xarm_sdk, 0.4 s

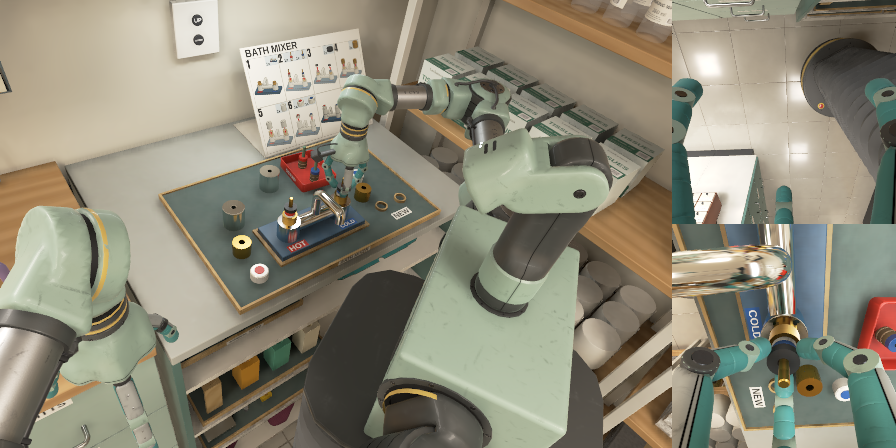R 365 -416 123, 0 0 -100, 46 -89 0, 27, tips 0 -22 146, 18 11 146, -19 11 146. L 379 247 271, 0 0 -100, 0 -100 0, 142, tips 0 82 147, 71 -41 147, -71 -41 147. Base. Camera 115 401 818, 21 -69 -69, -90 -42 14
right.set_servo_cartesian([365.1, -416.5, 122.5, -179.9, 0.2, 27.6])
right.set_gripper_position(161)
right.move_thumb(0.0, -21.6, 146.2)
right.move_index(17.7, 11.0, 146.5)
right.move_middle(-19.0, 11.1, 146.3)
left.set_servo_cartesian([379.0, 246.8, 270.5, -180.0, 0.1, 0.0])
left.set_gripper_position(850)
left.move_thumb(0.0, 82.0, 146.6)
left.move_index(71.1, -41.1, 146.5)
left.move_middle(-71.1, -41.0, 146.5)
base.move(0.0, 0.0, 0.0)

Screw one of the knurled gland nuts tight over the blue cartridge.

right.set_servo_cartesian([358.5, -449.4, 158.7, -179.8, 0.2, 28.1])
right.set_gripper_position(382)
right.move_thumb(0.0, -40.1, 146.2)
right.move_index(33.9, 19.6, 146.5)
right.move_middle(-34.2, 19.8, 146.3)
left.set_servo_cartesian([379.1, 246.7, 270.6, -180.0, 0.0, 0.0])
base.move(-0.1, 0.0, 0.0)
